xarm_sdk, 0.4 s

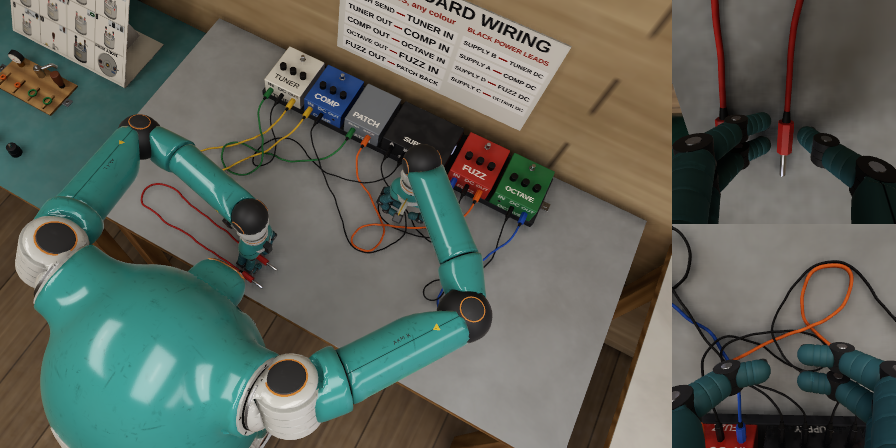R 533 -232 933, 0 0 -100, -8 100 0, 20, tips 0 -19 129, 12 18 131, -12 17 130. L 305 21 841, 1 1 -100, 99 -11 1, 22, tips 0 20 145, 12 -19 147, -12 -19 147. Base. Camera -32 -320 2087, 37 17 -91, 49 -87 4
right.set_servo_cartesian([533.2, -232.0, 932.9, -179.9, -0.1, -175.2])
right.set_gripper_position(132)
right.move_thumb(0.0, -18.9, 129.4)
right.move_index(11.5, 18.1, 130.5)
right.move_middle(-11.5, 17.4, 130.3)
left.set_servo_cartesian([305.2, 20.6, 841.2, 179.6, -0.7, 83.6])
left.set_gripper_position(147)
left.move_thumb(0.0, 20.1, 145.3)
left.move_index(11.5, -19.0, 146.8)
left.move_middle(-11.5, -18.7, 146.6)
base.move(0.0, 0.0, 0.0)

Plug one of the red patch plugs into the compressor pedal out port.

right.set_servo_cartesian([533.3, -232.1, 932.9, -179.9, -0.1, -175.2])
right.set_gripper_position(133)
right.move_thumb(0.0, -18.8, 130.0)
right.move_index(11.5, 18.5, 131.1)
right.move_middle(-11.5, 17.4, 130.2)
left.set_servo_cartesian([305.5, 20.7, 832.0, 179.5, -0.5, 83.6])
left.set_gripper_position(148)
left.move_thumb(0.0, 20.8, 145.5)
left.move_index(11.5, -19.3, 146.8)
left.move_middle(-11.5, -18.5, 146.6)
base.move(0.0, 0.1, 0.0)
